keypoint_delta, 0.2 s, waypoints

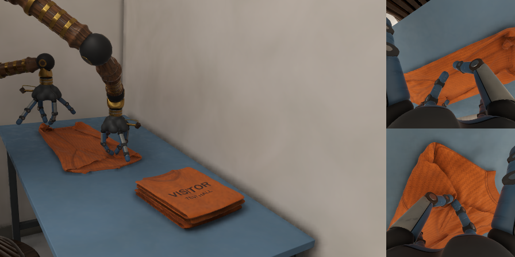R -318 654 1658, 0 100 0, -84 0 -54, 0, tips 0 -4 175, 146 0 157, 0 15 176, -146 0 157. L -666 556 1764, 0 100 0, -79 0 61, 22, tips 0 21 179, 146 0 157, 0 -20 179, -146 0 157. Base. Camera 1489, 2 30 96, 100 -7 0

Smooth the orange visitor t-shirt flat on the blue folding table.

R493483495500501500500501500t500511493i500500500m500487493r500500500 L500500500496500503503500498i500500500m500499500r500500500 B500500500
